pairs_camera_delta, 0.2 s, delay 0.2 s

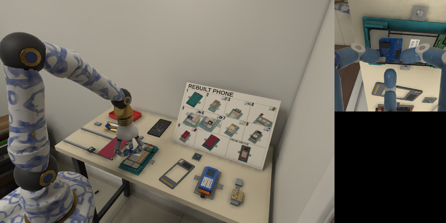R -150 172 879, 7 87 48, 78 -35 52, 28, tips 0 -24 133, 21 12 132, -15 9 130. Base. Camera 1479, 2 -86 -51

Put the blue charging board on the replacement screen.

position x=-5 y=+37 z=-6 rotation rx=-0.5 ry=+0.6 rz=+0.4 grip=-15 thumb thumb_x=+0 thumb_y=+3 thumb_z=-2 index index_x=-3 index_y=-5 index_z=-2 middle middle_x=+0 middle_y=+0 middle_z=+0 | base forward=+0 left=+0 turn_left=+0.0
